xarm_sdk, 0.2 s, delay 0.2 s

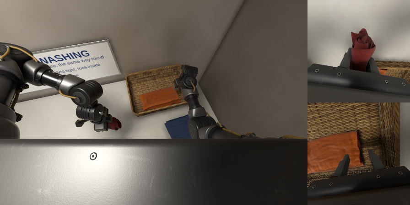R 596 -183 110, 19 6 -98, 28 -96 0, 52. L 303 249 186, 5 2 -100, 99 13 5, 33. Base. Head 0 63. Camera 113 0 817, 45 0 -89, 0 -100 0
right.set_servo_cartesian([596.1, -182.6, 109.6, -180.0, -11.6, 16.5])
right.set_gripper_position(400)
left.set_servo_cartesian([302.8, 249.4, 186.2, 176.9, -0.7, 97.5])
left.set_gripper_position(257)
base.move(0.0, 0.0, 0.0)
head.move(0.0, 63.0)

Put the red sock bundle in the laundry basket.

right.set_servo_cartesian([596.1, -182.6, 109.9, -179.9, -11.6, 16.5])
left.set_servo_cartesian([375.6, 200.4, 198.5, 175.1, -1.0, 100.3])
left.set_gripper_position(256)
base.move(0.2, 0.0, 0.0)
head.move(-0.1, 62.9)
